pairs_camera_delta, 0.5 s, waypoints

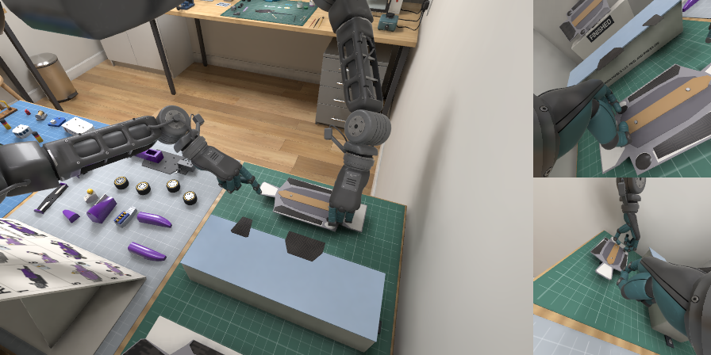R -81 31 743, 19 72 67, 87 18 -45, 0, tips 33 78 95, 29 110 121, 6 40 64, -10 38 58. L 171 92 703, 5 65 76, 39 -72 58, 12, tips 17 -28 107, 18 -66 108, 6 -43 74, -10 -40 66. Base. Camera 1470, -2 -67 -74

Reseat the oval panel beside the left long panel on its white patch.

R: position x=+0 y=+0 z=+0 rotation rx=-0.1 ry=+0.1 rz=-0.1 thumb thumb_x=+0 thumb_y=+0 thumb_z=+0 index index_x=+0 index_y=+0 index_z=+0 middle middle_x=+0 middle_y=+0 middle_z=+0 ring ring_x=+0 ring_y=+0 ring_z=+0 | L: position x=+1 y=+3 z=+5 rotation rx=+1.3 ry=+0.2 rz=-0.2 grip=-1 thumb thumb_x=+0 thumb_y=+0 thumb_z=+0 index index_x=+0 index_y=+1 index_z=+0 middle middle_x=+0 middle_y=+0 middle_z=-1 ring ring_x=+0 ring_y=+0 ring_z=+0 | base forward=+0 left=+0 turn_left=+0.0
